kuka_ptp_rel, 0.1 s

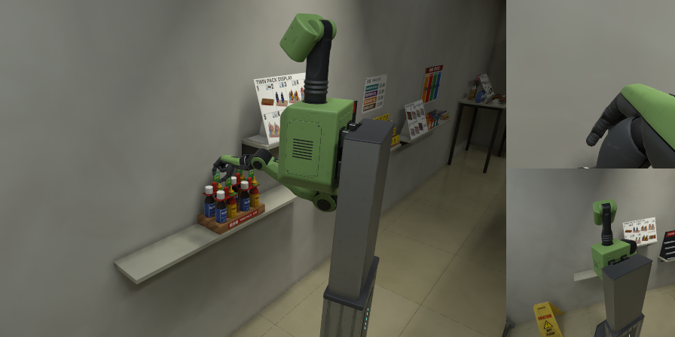R joints -7 17 130 -54 31, 507 -215 266, 54 10 -83, 82 -25 51, 16, tips 15 25 124, 15 69 126, 6 43 74, -10 40 66. Torso joints 854. Base. Camera -258 984 844, 42 -83 -36, -89 -45 2

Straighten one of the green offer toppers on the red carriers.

PTP_REL {A1 -1.67, A2 -1.14, A3 1.20, A4 1.46, A5 -0.04}
GRIP(15.4)
